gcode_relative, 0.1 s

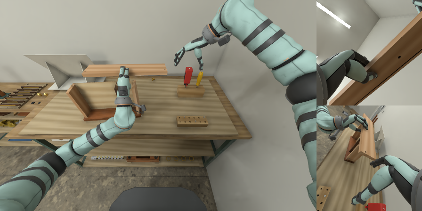R 561 -130 362, 0 0 -100, 42 91 0, 81, tips 13 -15 101, 17 91 103, 4 95 103. L 539 130 348, 99 9 10, 10 2 -99, 8, tips 14 -27 104, 18 -48 105, 5 -49 105. Base. Head 0 42. Camera 117 -4 585, 69 0 -72, 0 -100 0

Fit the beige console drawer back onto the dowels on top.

T2 G91 G1 X0.0 Y0.0 Z0.0 A0.2 B0.0 C0.0 S0.0
T2 M100 (middle) 0.2 -1.0 0.5
M100 (base) -6.0 16.1 -0.1
